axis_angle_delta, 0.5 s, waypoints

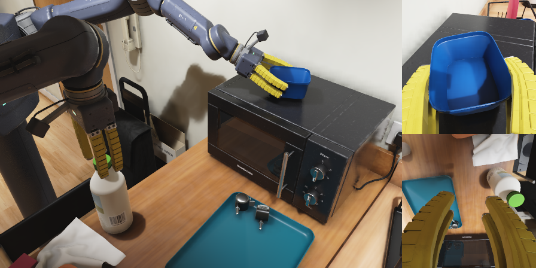R 580 -379 1280, 0 0 -100, -75 67 0, 45. L 954 81 1233, 90 -15 -40, -16 -99 0, 90. Camera 861 -839 1738, -14 78 -62, 99 17 -1

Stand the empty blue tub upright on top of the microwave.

right position: 0.0 0.0 0.0; gripper: 4.4
left position: 0.2 0.5 -1.7; rotation: 0.10 -0.60 0.80 0.1; gripper: 8.6
